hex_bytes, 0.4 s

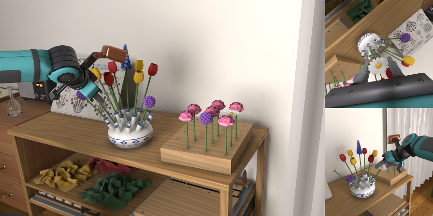R -242 320 1058, 17 64 75, -70 -46 55, 48. Base. Camera 570, -2 34 94, 100 6 0

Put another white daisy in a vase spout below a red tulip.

83A7A692F8168087F2A65800800800
